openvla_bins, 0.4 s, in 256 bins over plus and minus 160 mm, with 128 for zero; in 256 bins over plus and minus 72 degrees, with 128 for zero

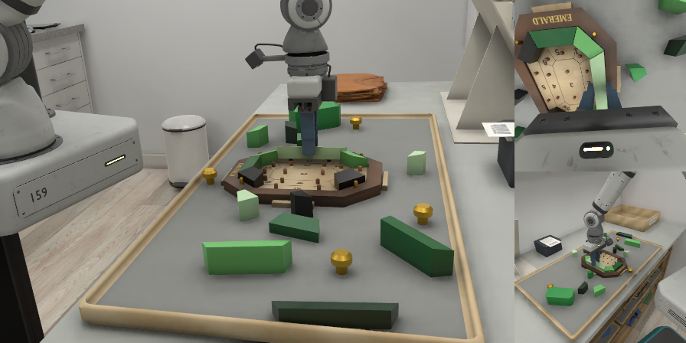R 88 -44 904, 7 93 35, 24 -36 90, 21. Camera 340, -7 -93 -35

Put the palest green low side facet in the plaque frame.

129 133 131 128 128 128 0
